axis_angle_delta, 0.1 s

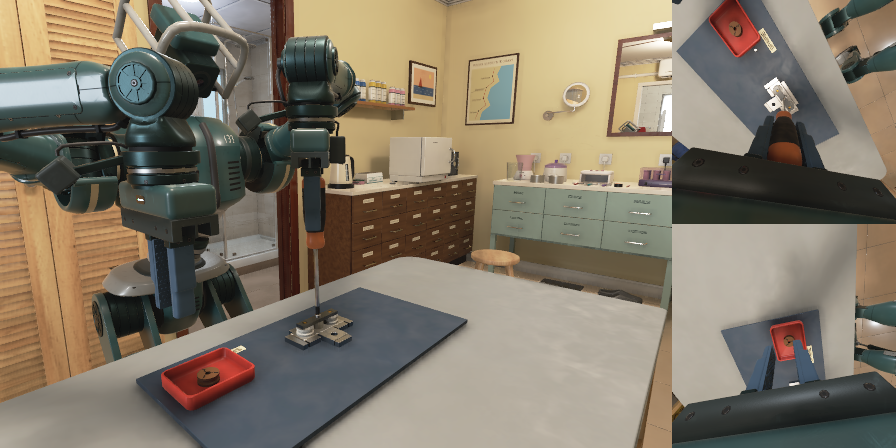R 518 -263 124, 0 0 -100, -100 -2 0, 26. L 508 -54 178, 2 0 -100, -68 73 -1, 29. Base. Camera 905 -434 279, -67 72 -19, 73 68 0

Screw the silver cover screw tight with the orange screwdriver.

right position: 0.0 0.0 0.0
left position: 0.0 0.3 -0.4; rotation: 0.02 0.00 -1.00 29.8; gripper: 0.0
base: 0.0 0.0 0.0
